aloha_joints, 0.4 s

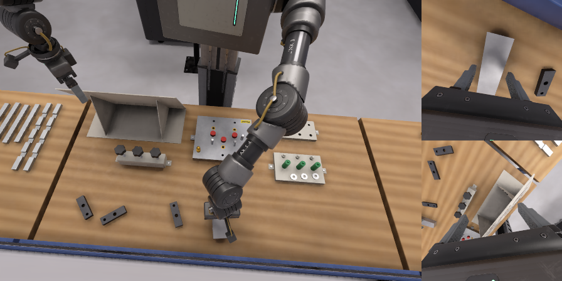R joints 134 49 -133 125 -69 18 -167, 430 -361 333, 0 0 -100, -56 -83 0, 110. L joints 81 2 -126 42 -58 19 -25, 642 167 49, 0 0 -100, 28 -96 0, 67. Torso joints 880. Base. Camera 790 143 857, -47 -8 -88, -23 97 3
[1.413, 0.041, -2.193, 0.736, -1.008, 0.335, -0.444, 0.61, 2.339, 0.860, -2.314, 2.173, -1.204, 0.321, -2.922, 1.00, 0.880, 0.000, 0.000, 0.000]

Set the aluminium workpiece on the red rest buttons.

[1.347, -0.001, -2.235, 0.624, -0.967, 0.369, -0.469, 0.61, 2.339, 0.861, -2.314, 2.174, -1.204, 0.321, -2.922, 1.00, 0.880, 0.000, 0.000, 0.000]
